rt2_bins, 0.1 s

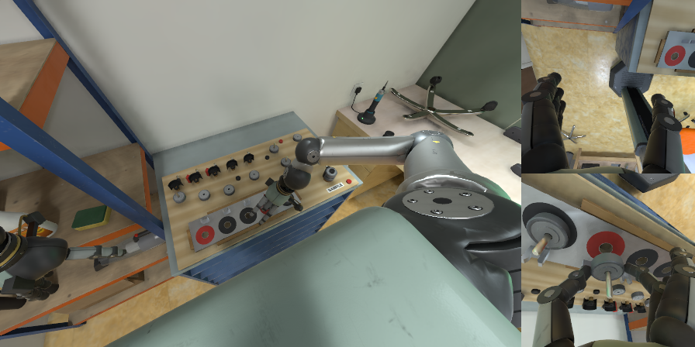R 388 -197 931, 26 21 -94, -52 86 5, 46, tips 0 -33 145, 23 90 139, 0 30 146, -23 90 139. L 347 313 1105, 0 0 -100, 0 -100 0, 126, tips 0 76 145, 23 -74 147, 0 -74 147, -23 -74 147. Base. Camera 119 -31 1556, 52 -25 -81, -43 -90 0

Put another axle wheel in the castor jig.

0 128 128 123 128 127 128 193 128 128 128 128 128 128 128 128 128 128 128 128 128 128 128 128 128 128 0 128 128 128 128 128 128 128 128 128 128 128 128 128 128 128
